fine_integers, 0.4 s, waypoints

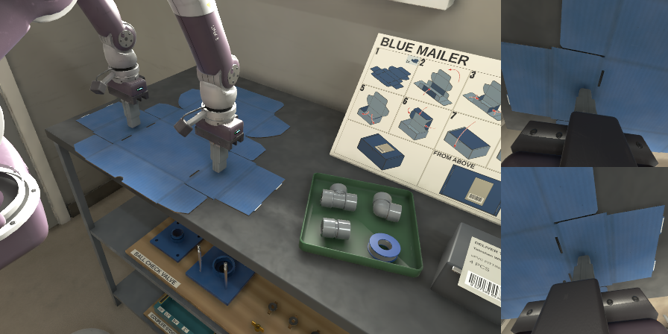R 497 -149 22, 0 0 -100, 0 -100 0, 0. L 496 148 22, 0 0 -100, 1 -100 0, 0. Base. Camera 27 -558 505, 65 45 -62, 59 -80 4
49654,-14872,2214,-31374,-10,77,0,49607,14766,2207,-31374,-186,58,0,0,0,0

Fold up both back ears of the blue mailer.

54167,-17682,4608,-31411,-2,65,0,54126,17740,4615,-31408,-190,17,0,2,19,6
